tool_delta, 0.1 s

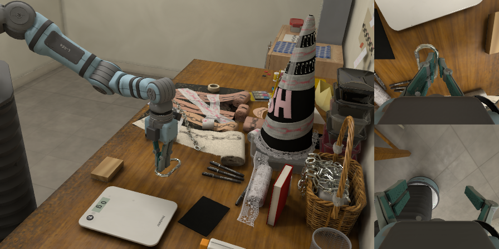R -676 711 528, 0 100 0, -90 0 -44, 120. L -54 625 906, 0 100 1, -83 0 56, 9. Camera 700, 2 48 88, 100 -4 0

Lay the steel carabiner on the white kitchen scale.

R500500500500500500500 L555493498500501500491
